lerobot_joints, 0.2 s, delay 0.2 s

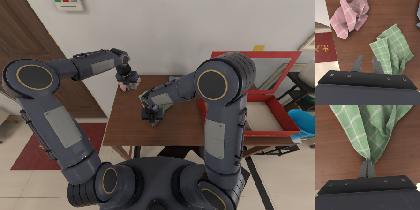R joints -43 44 -7 108 -17 43 51, 365 28 27, 0 0 -100, 0 -100 0, 2. L joints 7 38 25 83 -36 63 21, 557 158 122, 13 -8 -99, -14 -99 6, 31. Torso joints 426. Base. Head 0 54. Camera 45 1 650, 58 0 -81, 0 -100 0
{"right_j1.pos": -42.7, "right_j2.pos": 43.7, "right_j3.pos": -6.6, "right_j4.pos": 107.6, "right_j5.pos": -16.8, "right_j6.pos": 42.7, "right_j7.pos": 51.2, "right_grip.pos": 2, "left_j1.pos": 7.3, "left_j2.pos": 37.6, "left_j3.pos": 25.5, "left_j4.pos": 82.8, "left_j5.pos": -36.3, "left_j6.pos": 62.9, "left_j7.pos": 20.8, "left_grip.pos": 28, "t1.pos": 426.1, "forward.pos": 0.0, "left.pos": 0.0, "turn_left.pos": 0.0, "pan.pos": 0.1, "tilt.pos": 54.3}

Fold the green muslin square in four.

{"right_j1.pos": -42.7, "right_j2.pos": 43.7, "right_j3.pos": -6.6, "right_j4.pos": 107.6, "right_j5.pos": -16.8, "right_j6.pos": 42.7, "right_j7.pos": 51.1, "right_grip.pos": 1, "left_j1.pos": 2.1, "left_j2.pos": 42.7, "left_j3.pos": 22.6, "left_j4.pos": 76.9, "left_j5.pos": -36.9, "left_j6.pos": 66.2, "left_j7.pos": 31.5, "left_grip.pos": 23, "t1.pos": 426.3, "forward.pos": 0.0, "left.pos": 0.1, "turn_left.pos": 0.0, "pan.pos": 0.1, "tilt.pos": 54.3}
